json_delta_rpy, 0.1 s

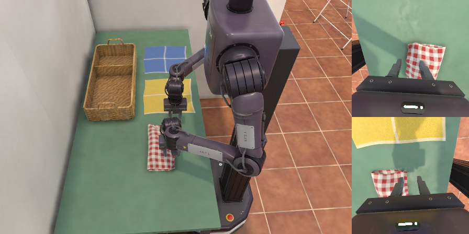R 243 -118 78, 0 0 -100, -100 0 0, 36. L 268 100 80, 0 -1 -100, 100 0 0, 48. Base. Camera 284 781 1149, -3 -64 -76, -100 5 0

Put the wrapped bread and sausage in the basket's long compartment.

{"right": {"position": {"x": -9.8, "y": -12.5, "z": 1.4}, "grip": 0.38}, "left": {"position": {"x": 11.9, "y": -17.7, "z": 2.9}, "grip": 0.79}}
